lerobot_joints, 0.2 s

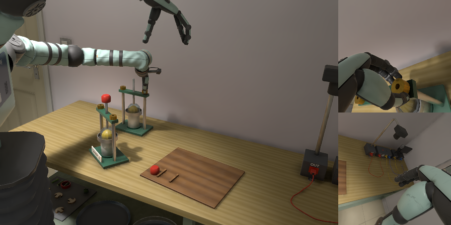R joints 128 55 -93 86 -108 91 -150, 509 -108 587, 0 0 -100, 100 0 0, 81, tips 13 -10 103, 18 89 104, 3 90 105. L joints 50 60 -42 62 71 -107 123, 536 552 226, 0 0 -100, -14 -99 0, 23, tips 13 -22 104, 20 -57 105, 5 -56 105. Torso joints 421. Base. Camera 368 -883 723, 18 90 -39, 98 -18 4
{"right_j1.pos": 127.9, "right_j2.pos": 55.4, "right_j3.pos": -93.0, "right_j4.pos": 86.2, "right_j5.pos": -108.3, "right_j6.pos": 91.3, "right_j7.pos": -149.8, "right_grip.pos": 100, "right_thumb_x.pos": 12.6, "right_thumb_y.pos": -10.3, "right_thumb_z.pos": 103.3, "right_index_x.pos": 17.8, "right_index_y.pos": 89.0, "right_index_z.pos": 104.3, "right_middle_x.pos": 3.4, "right_middle_y.pos": 89.6, "right_middle_z.pos": 105.3, "left_j1.pos": 50.0, "left_j2.pos": 60.3, "left_j3.pos": -42.1, "left_j4.pos": 61.9, "left_j5.pos": 71.0, "left_j6.pos": -106.6, "left_j7.pos": 123.2, "left_grip.pos": 28, "left_thumb_x.pos": 12.8, "left_thumb_y.pos": -21.5, "left_thumb_z.pos": 104.2, "left_index_x.pos": 19.9, "left_index_y.pos": -57.4, "left_index_z.pos": 105.1, "left_middle_x.pos": 5.1, "left_middle_y.pos": -56.4, "left_middle_z.pos": 104.9, "t1.pos": 420.9, "forward.pos": 0.0, "left.pos": 0.0, "turn_left.pos": 0.0}

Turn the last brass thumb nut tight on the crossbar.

{"right_j1.pos": 127.9, "right_j2.pos": 55.3, "right_j3.pos": -93.0, "right_j4.pos": 86.0, "right_j5.pos": -108.3, "right_j6.pos": 91.2, "right_j7.pos": -149.8, "right_grip.pos": 100, "right_thumb_x.pos": 12.6, "right_thumb_y.pos": -10.3, "right_thumb_z.pos": 103.3, "right_index_x.pos": 17.8, "right_index_y.pos": 89.0, "right_index_z.pos": 104.3, "right_middle_x.pos": 3.4, "right_middle_y.pos": 89.6, "right_middle_z.pos": 105.3, "left_j1.pos": 43.2, "left_j2.pos": 67.5, "left_j3.pos": -40.1, "left_j4.pos": 71.4, "left_j5.pos": 68.2, "left_j6.pos": -87.0, "left_j7.pos": 96.4, "left_grip.pos": 7, "left_thumb_x.pos": 13.7, "left_thumb_y.pos": -32.6, "left_thumb_z.pos": 102.2, "left_index_x.pos": 18.9, "left_index_y.pos": -53.9, "left_index_z.pos": 104.5, "left_middle_x.pos": 5.1, "left_middle_y.pos": -52.3, "left_middle_z.pos": 104.3, "t1.pos": 420.9, "forward.pos": 0.0, "left.pos": 0.0, "turn_left.pos": 0.0}
